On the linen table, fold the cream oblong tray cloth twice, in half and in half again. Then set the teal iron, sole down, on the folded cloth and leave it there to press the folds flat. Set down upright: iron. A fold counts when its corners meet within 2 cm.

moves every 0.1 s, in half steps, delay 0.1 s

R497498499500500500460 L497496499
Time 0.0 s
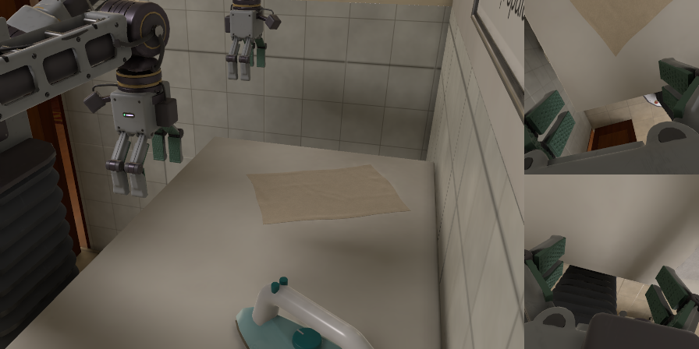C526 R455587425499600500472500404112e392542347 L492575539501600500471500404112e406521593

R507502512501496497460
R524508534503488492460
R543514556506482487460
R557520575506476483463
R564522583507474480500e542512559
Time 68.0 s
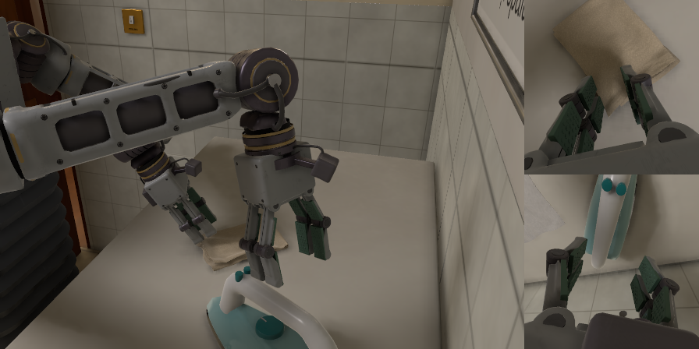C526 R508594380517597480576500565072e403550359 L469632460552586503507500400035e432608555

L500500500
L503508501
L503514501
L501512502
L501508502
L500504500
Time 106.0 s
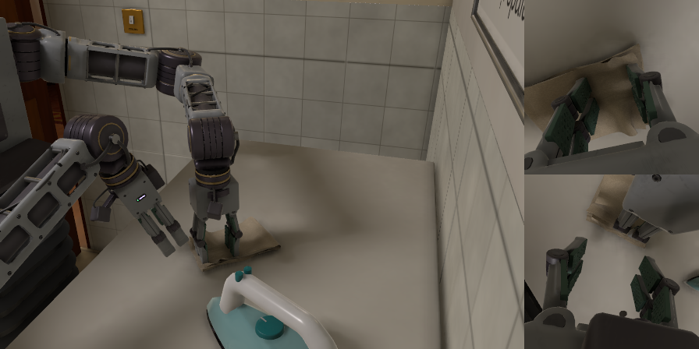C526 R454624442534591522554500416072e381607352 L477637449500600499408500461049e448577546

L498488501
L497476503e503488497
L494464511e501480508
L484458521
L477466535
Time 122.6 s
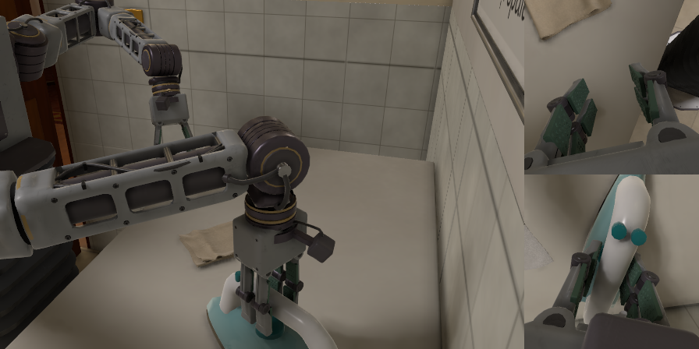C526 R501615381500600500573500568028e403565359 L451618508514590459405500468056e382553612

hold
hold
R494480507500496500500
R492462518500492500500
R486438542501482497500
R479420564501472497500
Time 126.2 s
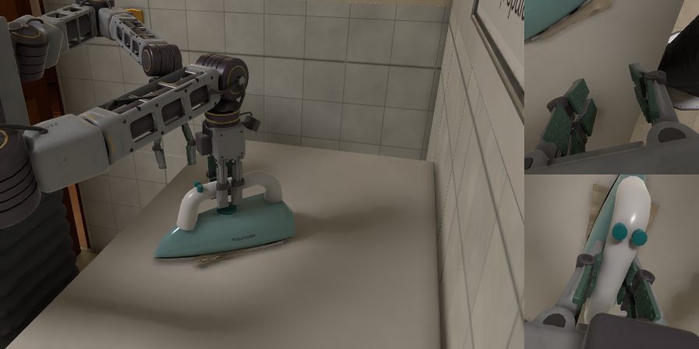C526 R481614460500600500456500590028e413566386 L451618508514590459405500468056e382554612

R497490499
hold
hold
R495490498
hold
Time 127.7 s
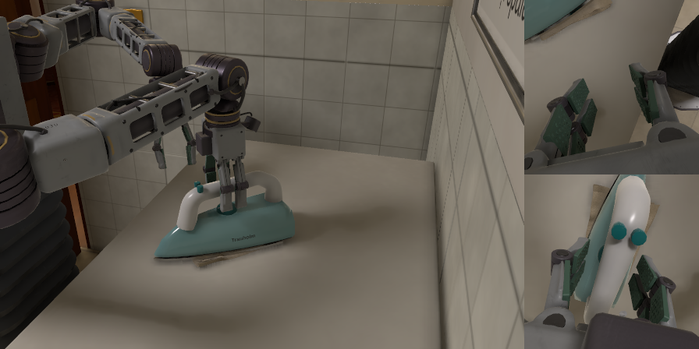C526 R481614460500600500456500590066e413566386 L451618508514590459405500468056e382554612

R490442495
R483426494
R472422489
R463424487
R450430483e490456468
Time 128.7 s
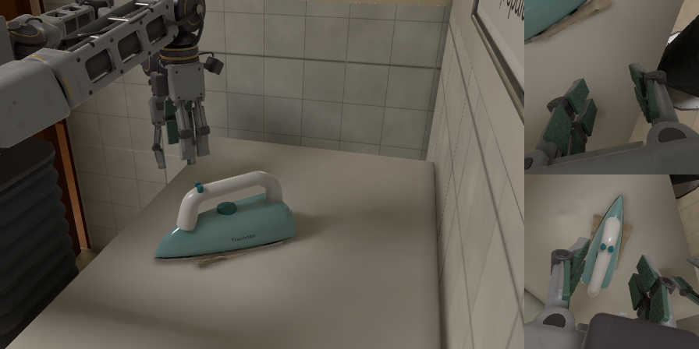C526 R465584454501600500456500590066e409548373 L450618508514590459405500468056e382553612

hold
R497498499
hold
hold
hold
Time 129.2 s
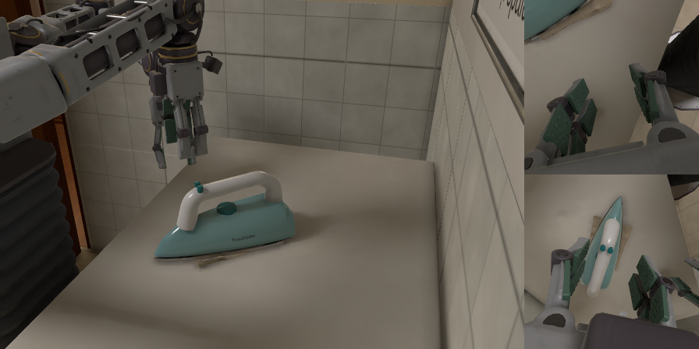C526 R465584454500600500456500590066e408547373 L451618508514590459405500468056e382554612

hold
hold
hold
hold
hold
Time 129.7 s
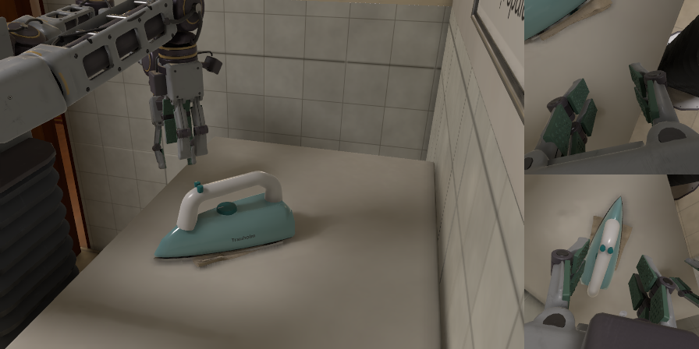C526 R465584454500600500456500590066e408547373 L451618508514590459405500468056e382554612

hold
hold
hold
hold
hold
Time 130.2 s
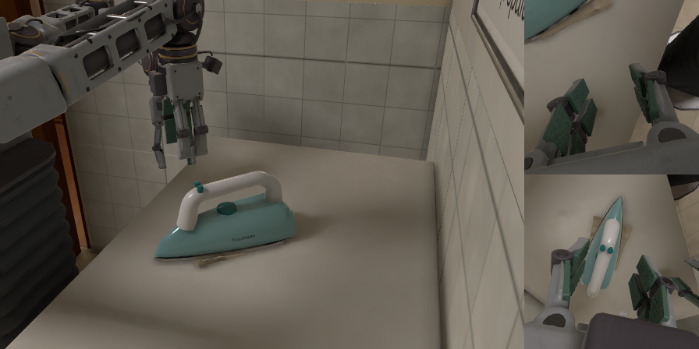C526 R465584454500600500456500590066e408547373 L451618508514590459405500468056e382554612

done
